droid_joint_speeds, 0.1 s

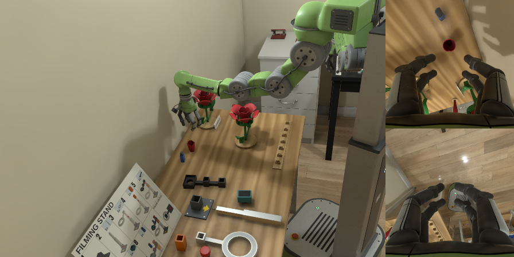R joints 56 -32 79 62 125 141 -121, 282 -496 194, 0 0 -100, -99 -17 0, 18, tips 18 -17 147, 18 17 147, -18 17 147, -18 -17 147. L joints 11 37 25 32 142 115 -55, 644 303 155, -1 0 -100, 99 -10 -1, 54, tips 19 35 146, 18 -35 146, -18 -35 146, -18 35 146. Torso joints 782. Base. Camera -434 1219 1094, 63 -54 -56, -71 -69 -14

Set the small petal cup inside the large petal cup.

[0.00, 0.02, 0.00, 0.01, -0.05, 0.06, -0.05, 0.85, 0.000, 0.000, 0.000, 0.000, 0.000, 0.000, 0.000, 0.000, 0.000, 0.000, 0.000, 0.000, -0.01, -0.01, 0.02, 0.02, -0.03, 0.06, -0.02, 0.58, 0.000, 0.000, 0.000, 0.000, 0.000, 0.000, 0.000, 0.000, 0.000, 0.000, 0.000, 0.000, -0.086, 0.000, 0.000, 0.00]
